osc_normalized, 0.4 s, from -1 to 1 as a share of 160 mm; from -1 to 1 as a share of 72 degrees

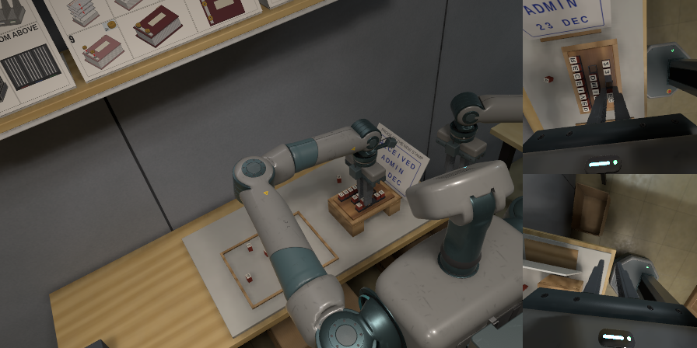R 396 -389 959, -1 0 -100, -100 -10 1, 28. L 501 -137 939, 0 0 -100, -100 -2 0, 15. Base. Camera -229 418 1968, 69 -23 -69, -46 -87 -17

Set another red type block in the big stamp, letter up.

[0.000, 0.000, 0.000, 0.000, 0.000, 0.000, 0.57, 0.001, 0.000, -0.048, 0.000, 0.000, 0.000, 0.86, 0.000, 0.000, 0.000]
